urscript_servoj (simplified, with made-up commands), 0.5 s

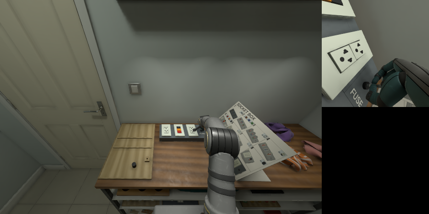R joints 9 39 -7 86 -14 15 -9, 617 -163 64, 0 -36 -93, 100 2 0, 0, tips 15 30 90, 16 45 92, 6 37 57. Torso joints 536. Base. Camera 28 158 677, 82 0 -57, 0 -100 0
servoj([0.1546, 0.6720, -0.1171, 1.5020, -0.2410, 0.2642, -0.1540])
rq_move(255)
set_thumb([0.015, 0.030, 0.090])
set_index([0.016, 0.045, 0.092])
set_middle([0.006, 0.037, 0.057])
set_torso([0.536])
set_base([0.000, 0.000, 0.0000])

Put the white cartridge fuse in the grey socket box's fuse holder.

servoj([0.3000, 0.7644, 0.0507, 1.2742, -0.1582, 0.5619, -0.3062])
set_thumb([0.015, 0.032, 0.090])
set_index([0.017, 0.043, 0.091])
set_middle([0.006, 0.037, 0.058])
set_base([0.000, 0.000, 0.0001])
